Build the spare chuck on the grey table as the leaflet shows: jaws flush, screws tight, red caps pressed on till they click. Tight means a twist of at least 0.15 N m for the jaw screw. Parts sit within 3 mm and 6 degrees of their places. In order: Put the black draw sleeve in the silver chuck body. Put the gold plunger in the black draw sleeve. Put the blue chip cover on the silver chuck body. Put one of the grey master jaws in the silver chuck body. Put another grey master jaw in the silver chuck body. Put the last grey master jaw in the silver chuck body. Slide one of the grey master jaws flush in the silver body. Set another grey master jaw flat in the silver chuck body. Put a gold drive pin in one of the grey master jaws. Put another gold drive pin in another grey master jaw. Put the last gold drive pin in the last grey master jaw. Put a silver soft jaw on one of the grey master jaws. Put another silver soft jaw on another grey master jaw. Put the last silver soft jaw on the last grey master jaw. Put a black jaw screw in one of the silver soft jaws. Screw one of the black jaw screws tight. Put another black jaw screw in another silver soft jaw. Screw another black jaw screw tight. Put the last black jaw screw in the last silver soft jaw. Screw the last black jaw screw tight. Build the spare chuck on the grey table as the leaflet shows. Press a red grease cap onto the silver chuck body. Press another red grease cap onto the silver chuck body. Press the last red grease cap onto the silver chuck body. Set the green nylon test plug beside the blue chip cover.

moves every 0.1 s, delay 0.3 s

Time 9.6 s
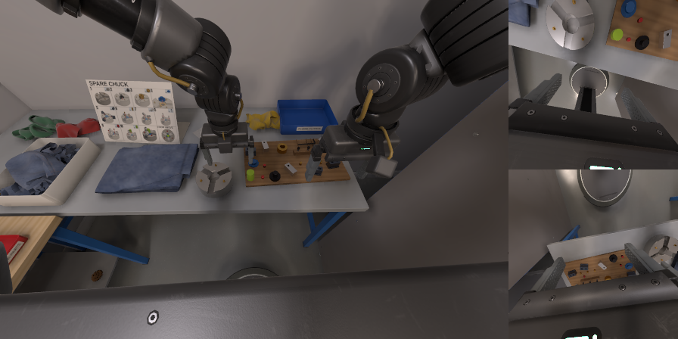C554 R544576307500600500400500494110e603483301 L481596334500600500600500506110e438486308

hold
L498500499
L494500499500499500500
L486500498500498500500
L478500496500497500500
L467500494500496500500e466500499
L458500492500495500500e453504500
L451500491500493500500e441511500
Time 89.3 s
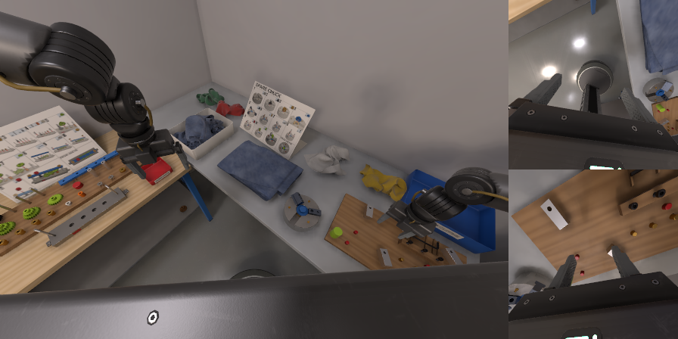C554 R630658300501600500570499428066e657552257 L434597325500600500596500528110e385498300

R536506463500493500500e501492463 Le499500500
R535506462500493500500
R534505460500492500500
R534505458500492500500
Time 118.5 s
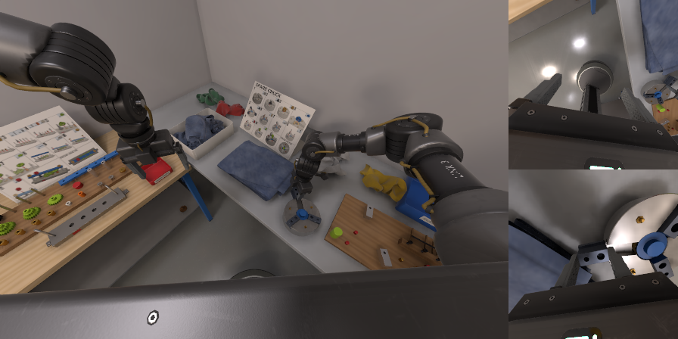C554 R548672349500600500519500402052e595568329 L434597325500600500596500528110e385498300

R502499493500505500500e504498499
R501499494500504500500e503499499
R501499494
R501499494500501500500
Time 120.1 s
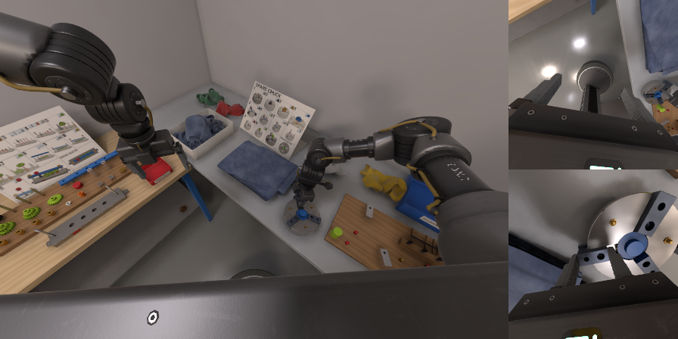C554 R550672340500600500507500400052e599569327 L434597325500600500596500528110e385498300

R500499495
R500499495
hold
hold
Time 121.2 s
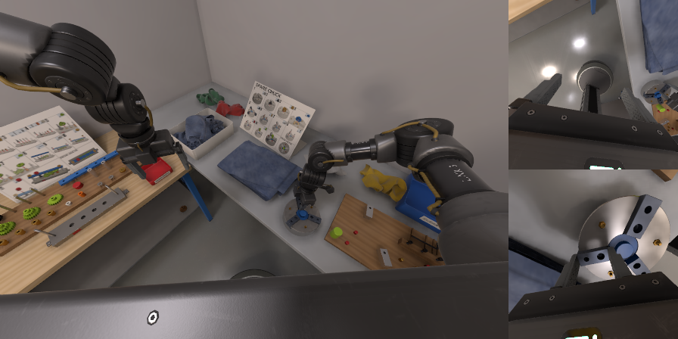C554 R550672336500600500507500400052e601569327 L434597325500600500596500528110e385498300

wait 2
R500499500
R500499501
hold
R500500501500500500510
R500500501500500500504
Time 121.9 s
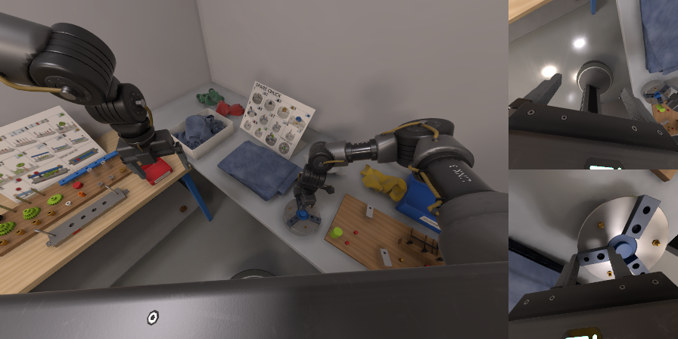C554 R550672336500600500507500400052e601569326 L434597325500600500596500528110e385498300

R500498501
R500489499
R501479499
R504476499
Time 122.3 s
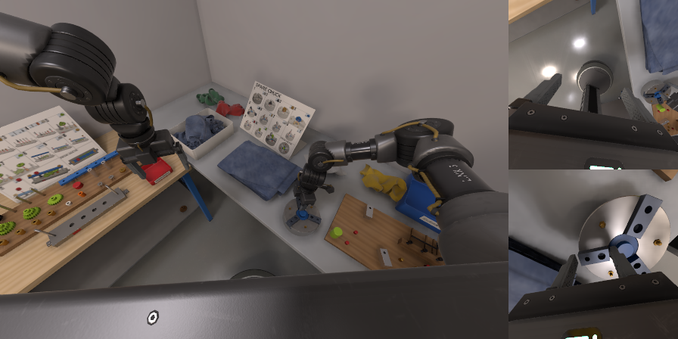C554 R550672337500600500507500400061e600569327 L434597325500600500596500528110e385498300

R509479498
R517482498e517484495
R525486497500500500494e523485491
R535490495e530488485
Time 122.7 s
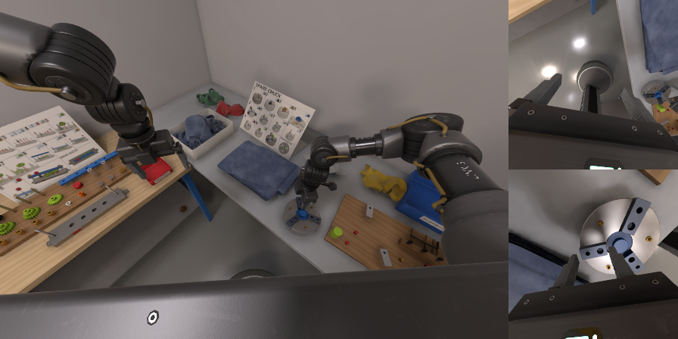C554 R551664337500600500507500400056e604564327 L434597325500600500596500528110e385498301

R543493492500500500496e536490479
R548496489
R551498486500500500496
R551501484
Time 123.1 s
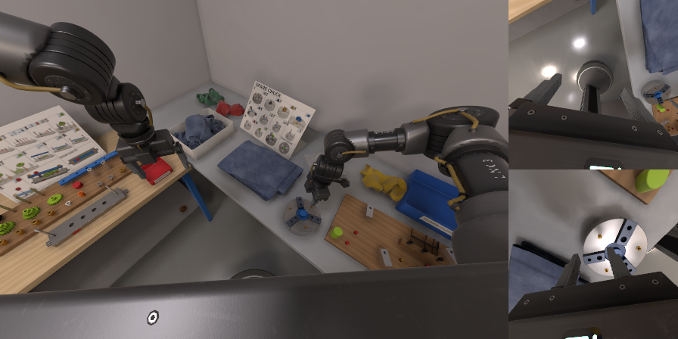C554 R561659335500600500507500400050e612559323 L434597325500600500596500528110e385498300

R550503482500500500497
R549504480
R547505478500500500496
R546506475e529497459
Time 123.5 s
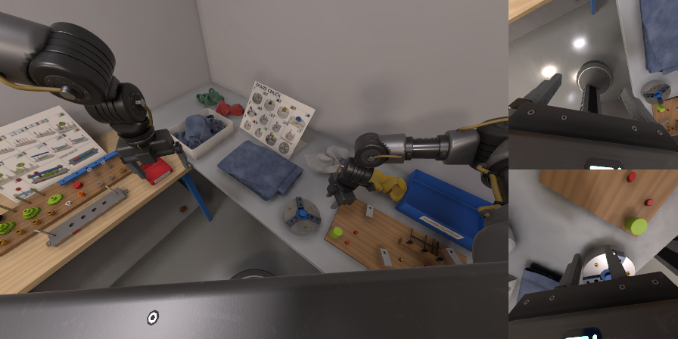C554 R581658330500600500507500400043e629557310 L434597325500600500596500528110e385498300

R544507473500500500497e525496460
R543508471
R543508469500500500496
R541508467
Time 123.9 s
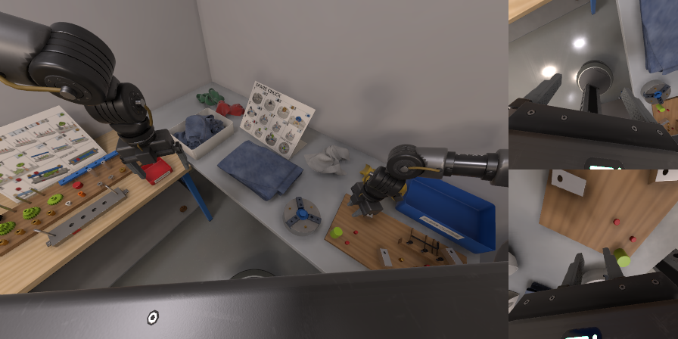C554 R601660321499600500507500400036e643556293 L434597325500600500596500528110e385498300

R539509465
R538509463
R537509461
R533509461
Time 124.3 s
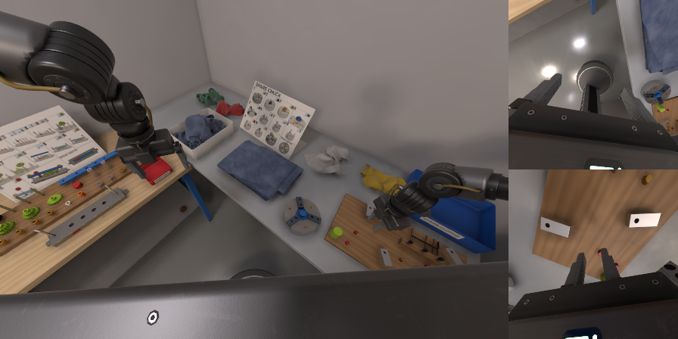C554 R620663307499600500507500400029e654554270 L434597325500600500596500528110e385498300

R529509463
R523509469
R519509475
R512508483
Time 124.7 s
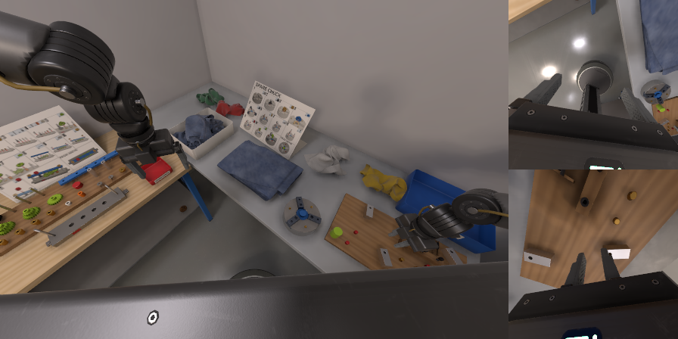C554 R634667293499600500507500400029e657553256 L434597325500600500596500528110e385498300

R507508489
R503507495
R501506499
hold
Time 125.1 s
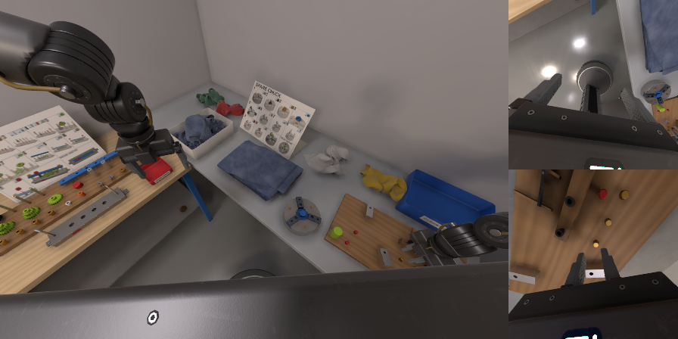C554 R642671282499600500508500400029e658551248 L434597325500600500596500528110e385498300

hold
hold
R500500500
hold
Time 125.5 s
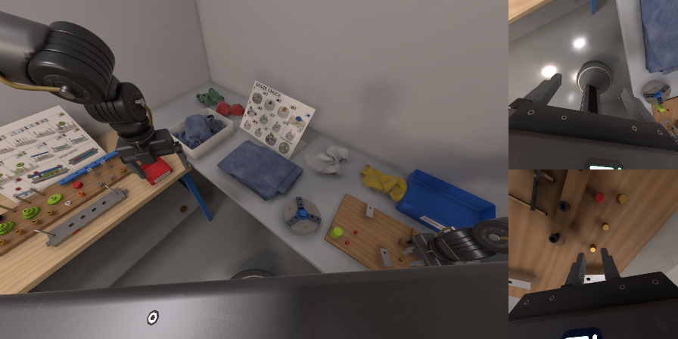C554 R642673281499600500507500400029e658552249 L434597325500600500596500528110e385498300

hold
R500505500
R500510500
R500514500
R500514501
R499512501
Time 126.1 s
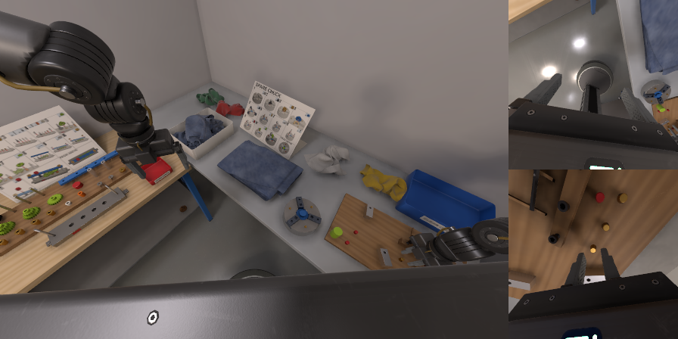C554 R642675281499600500507500400029e658552250 L434597325500600500596500528110e385498300

R499509499
R499505499
hold
hold
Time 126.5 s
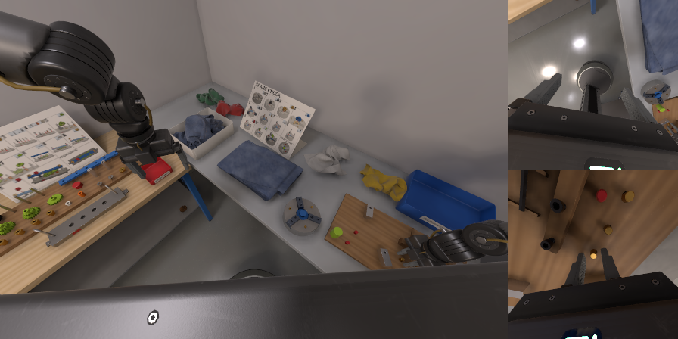C554 R642680281499600500507500400029e657555255 L434597325500600500596500528110e385498300

R500500500500500499471
hold
hold
hold
hold
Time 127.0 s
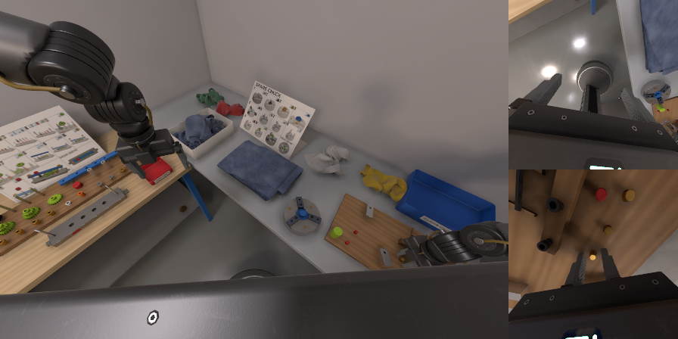C554 R642681281500600500507500400029e657555256 L434597325500600500596500528110e385498300

hold
hold
hold
R500492500
R500484501
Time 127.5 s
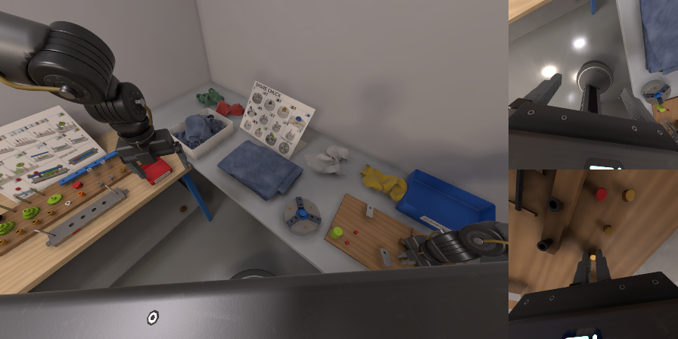C554 R642681281500600500507500400010e657556256 L434597325500600500596500528110e385498300

R498480504500499500500
R496481507500498501500
R492482514499496501500
R488484522499493500500
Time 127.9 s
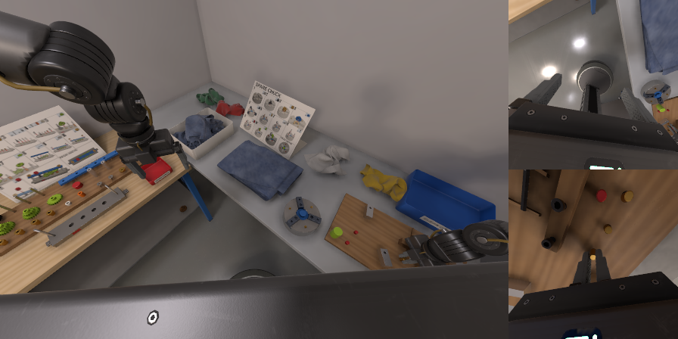C554 R642678281500600500507500400010e657554253 L434597325500600500596500528110e385498300

R483486530500491500500
R479488535500489500500
R473489538500487500500
R469490538500486500500
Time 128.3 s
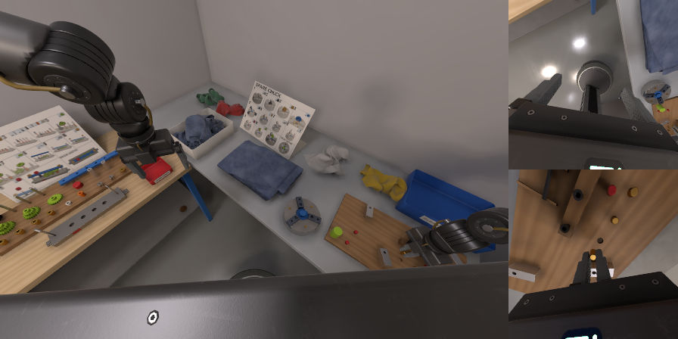C554 R639670287500600500513500401011e658552253 L434597325500600500596500528110e385498301

R468491535500486500500
R467492533500486500500
R465493529500486500500
R463493526500485500500
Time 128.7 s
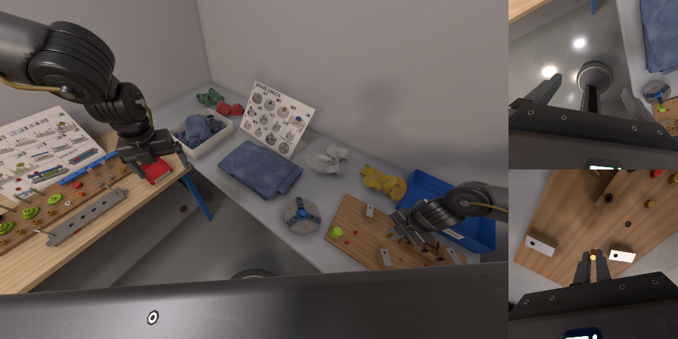C554 R627665303500600500533500406011e654555268 L434597325500600500596500528110e385498300

R462493522500485500500
R460494519500486500500
R458496516500486500500
R457496513500485500500
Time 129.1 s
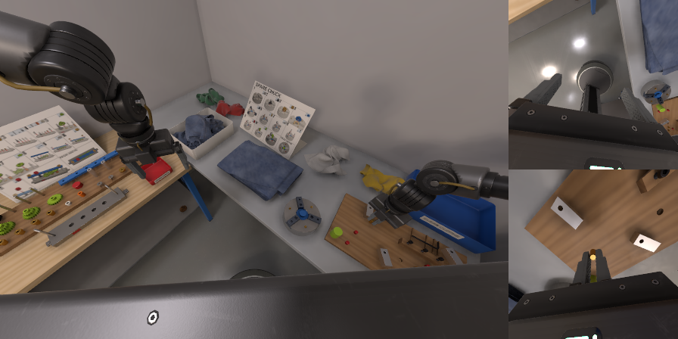C554 R613662315500600500552500415011e648557283 L434597325500600500596500528110e385498300

R456497509500485500500
R455497506500486500500
R452498502500486500500
R451498499500486500500
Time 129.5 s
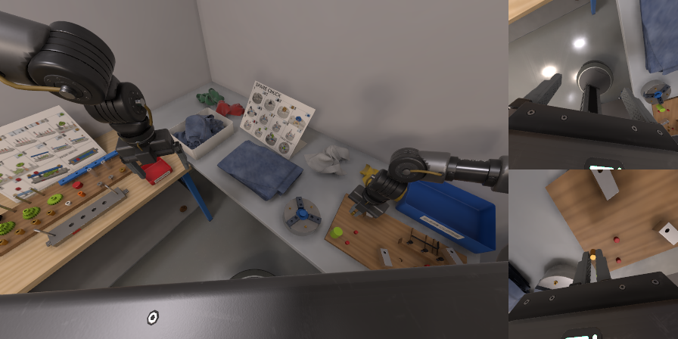C554 R598661321500600500567500426011e642559294 L434597325500600500596500528110e385498300

R453500496500486500500
R456501494500488500500
R463502493500490501500
R470504493500492501500
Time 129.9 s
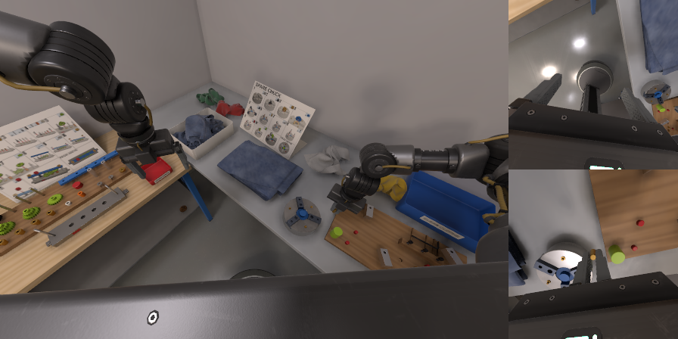C554 R576660322500600500582500443011e627563311 L434597325500600500596500528110e385498300

R481506495500494500500
R488507497
R494508498500499500500
R498508499
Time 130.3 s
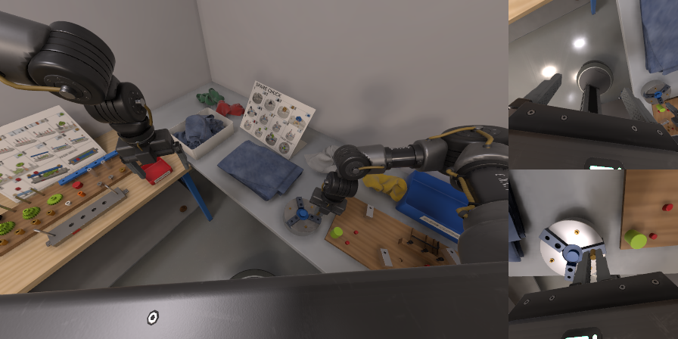C554 R562661319500600500589500455011e616567318 L434597325500600500596500528110e385498300

R500505500
hold
hold
hold
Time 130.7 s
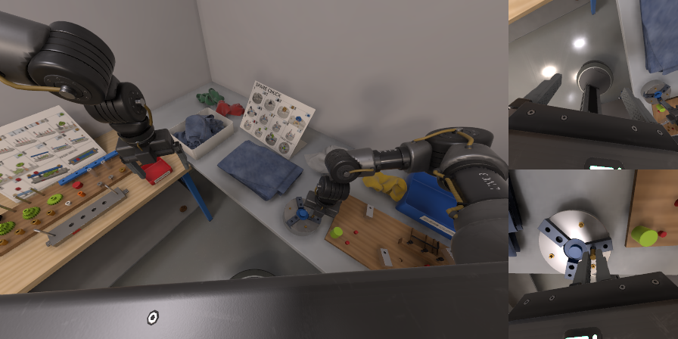C554 R559664319500600500590500456011e614569319 L434597325500600500596500528110e385498300

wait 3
R501501500
hold
R500502500
R500504500
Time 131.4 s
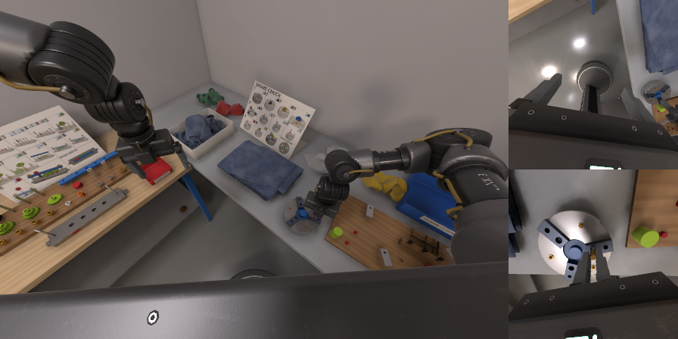C554 R559664319500600500590500456011e614570319 L434597325500600500596500528110e385498300

R500506500
R500506500
R500506500
R500506500
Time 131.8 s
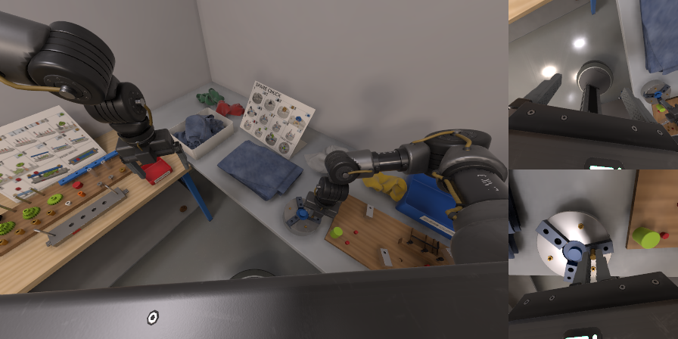C554 R560666319500600500590500456011e615571319 L434597325500600500596500528110e385498300

R500505500
R500503500
R500500500
hold
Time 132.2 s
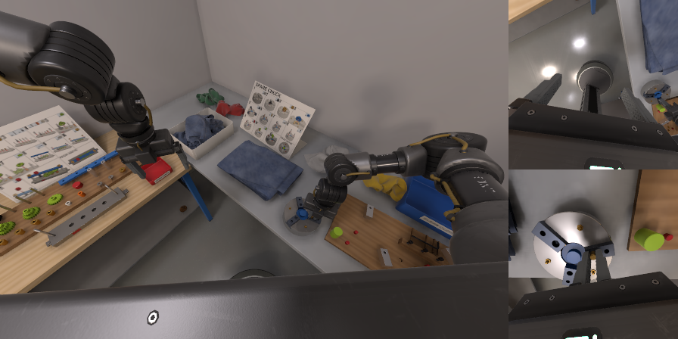C554 R559668319500600500590500456011e614572318 L434597325500600500596500528110e385498300

hold
hold
hold
hold
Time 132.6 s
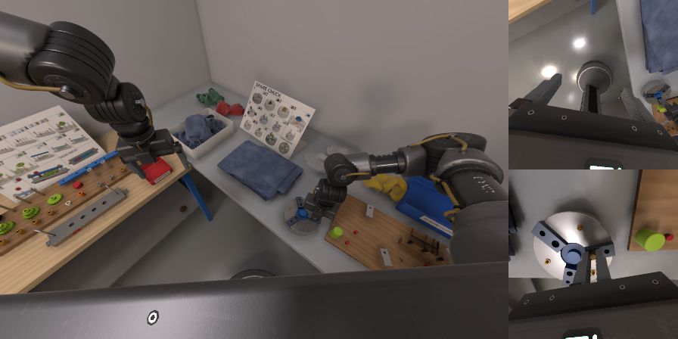C554 R559668319500600500590500456011e614572318 L434597325500600500596500528110e385498300

R500500499500500500510
R500500499500500500509
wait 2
R500499500
R500492500
R500482500
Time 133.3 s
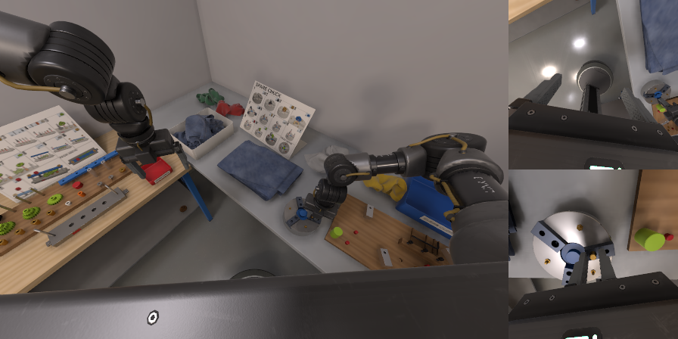C554 R559668319500600500590500456020e614573318 L434597325500600500596500528110e385498300

R503477501
R507477502
R514481503
R521485504
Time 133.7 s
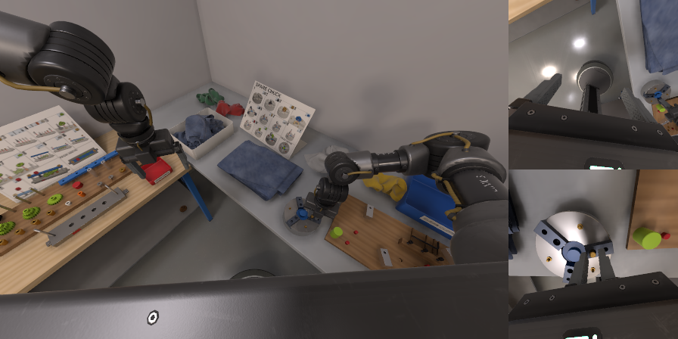C554 R559664319500600500590500456020e615569319 L434597325500600500596500528110e385498300

R531489506
R538493506500500500503
R543496505500500500500
R546497503
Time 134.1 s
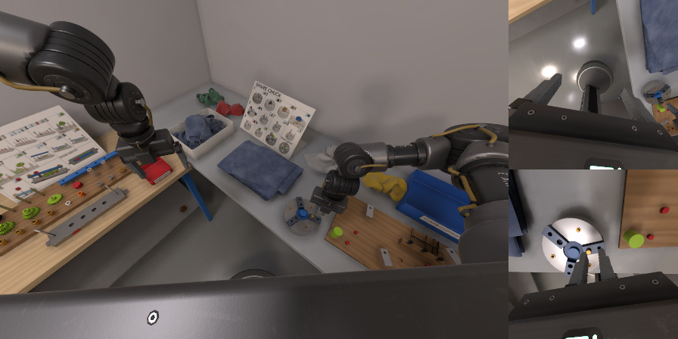C554 R565657320500600500590500456020e621564316 L434597325500600500596500528110e385498300

R546499501e530489468
R546501499
R544503496
R544504493
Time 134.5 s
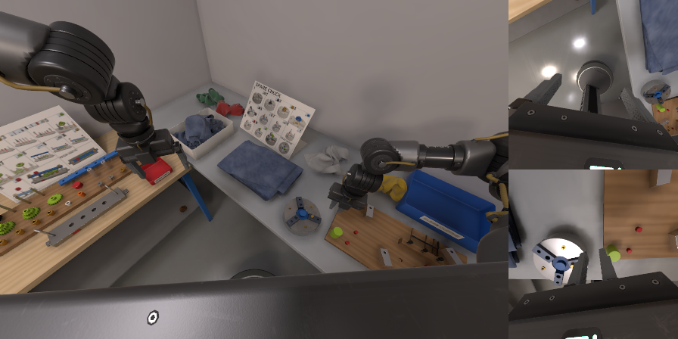C554 R582655322500600500590500456023e634560305 L434597325500600500596500528110e385498300

R542505490500500500503
R541506488
R539507485
R537507483
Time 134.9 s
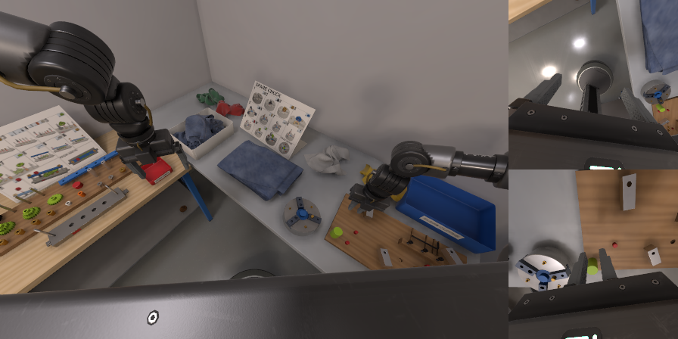C554 R600656321500600500590500456023e645557291 L434597325500600500596500528110e385498300

R536508480
R535508478
R534508474
R533508472500500500503
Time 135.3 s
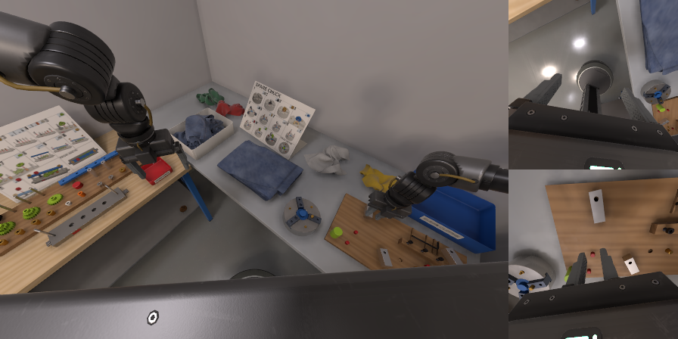C554 R617659315500600500590500456026e651556277 L434597325500600500596500528110e385498300

R531509470
R529509468
R529509464
R527509462
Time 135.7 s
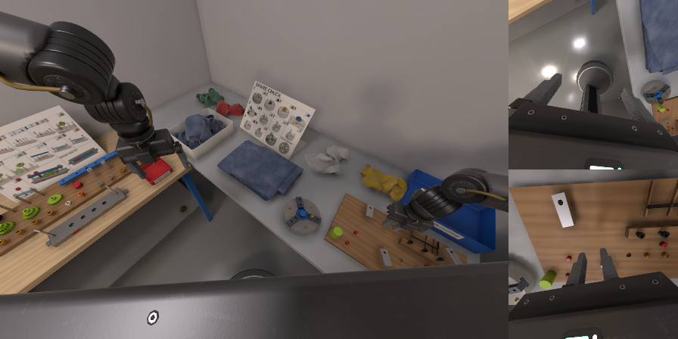C554 R631662305500600500590500456026e656554264 L434597325500600500596500528110e385498300

R525509462
R522509462
R518508467e500494478
R514508472e499496483
